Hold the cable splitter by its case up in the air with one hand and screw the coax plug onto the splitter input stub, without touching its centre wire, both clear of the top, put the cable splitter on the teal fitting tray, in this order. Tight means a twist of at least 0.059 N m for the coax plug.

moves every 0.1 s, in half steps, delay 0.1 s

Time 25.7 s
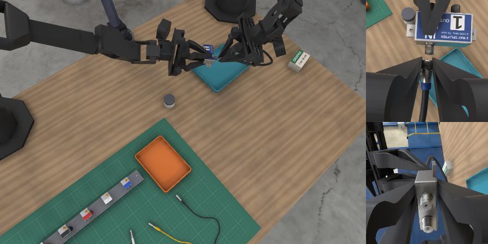C566 R526636363599512509488599495017 L533639359440580495491500600010

hold
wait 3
L496478501496500499500
L495478503
L494478505
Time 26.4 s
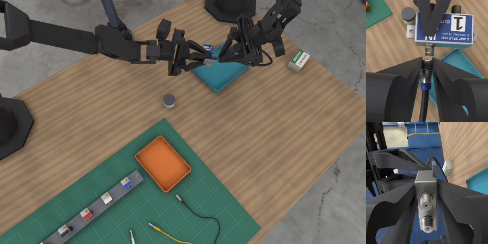C566 R526636363599512509488599495017 L533639359441581495491500600010

hold
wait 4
L492476500
L490476497493500502500
L489474497
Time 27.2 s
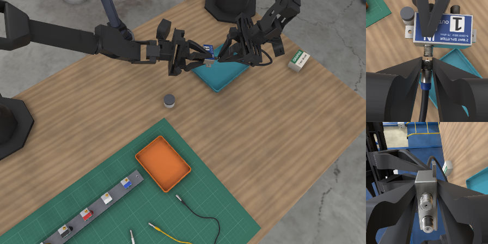C566 R526636363599512509488599495017 L532639360441581495491499600010

hold
hold
L495476496
hold
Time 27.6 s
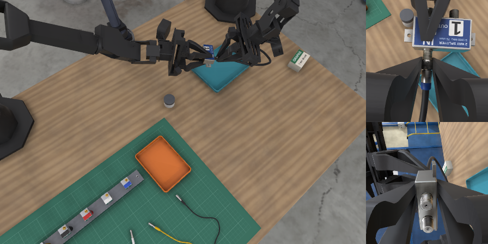C566 R526636363599512509488599495017 L531639360441580495491499600010

hold
hold
hold
L493476496
L491476495
L489476495
L489476497
L487476496
L485474495
hold
L484474497
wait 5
R500466500544506499500
